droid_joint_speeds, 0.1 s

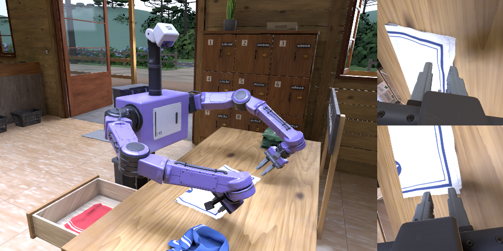R joints 80 34 90 64 -14 -123 -9, 510 -162 862, -54 39 -75, 81 0 -59, 26. L joints 104 19 39 55 10 -118 135, 525 213 861, -58 -15 -80, 81 -23 -54, 26. Torso joints 695. Base. Camera 910 -903 1414, -56 77 -29, 80 60 2

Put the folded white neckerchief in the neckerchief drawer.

[0.02, 0.02, -0.01, 0.06, -0.05, 0.05, 0.06, 0.73, 0.03, 0.02, 0.01, 0.04, -0.05, 0.04, -0.06, 0.73, 0.000, 0.000, 0.000, 0.00]
